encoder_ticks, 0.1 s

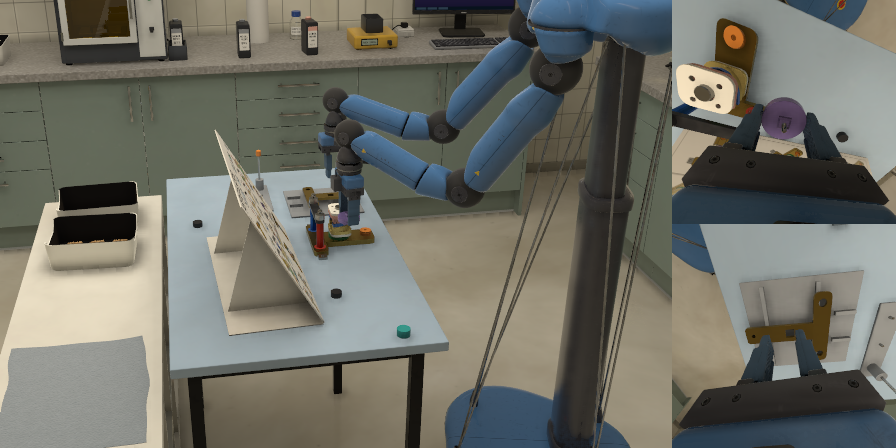R joints 10 30 76 0 -106 60, 600 -308 106, 0 0 -100, 94 34 0, 33. L joints -21 25 89 0 -113 43, 539 44 126, 0 1 -100, -38 92 1, 57. Torso joints 789. Base. Camera 427 2101 1065, 6 -90 -42, -100 -7 0
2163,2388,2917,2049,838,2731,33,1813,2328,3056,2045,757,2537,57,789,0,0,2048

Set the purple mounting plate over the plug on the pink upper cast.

2163,2388,2916,2050,839,2731,33,1764,2391,2972,2045,777,2558,47,789,0,0,2048
